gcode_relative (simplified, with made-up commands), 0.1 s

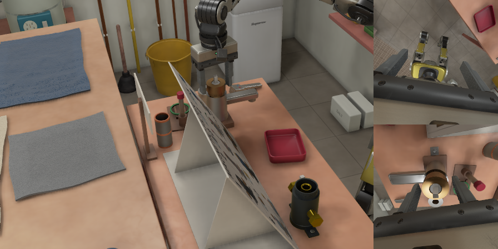R 411 -444 121, 0 0 -100, 93 -37 0, 66. L 278 17 364, 0 0 -100, 0 -100 0, 110. Base. Camera 1273 350 855, -55 -59 -59, -69 72 -8

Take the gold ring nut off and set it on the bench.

T1 G91 G1 X0.0 Y0.0 Z0.0 A0.0 B-0.1 C-11.2 S65.7
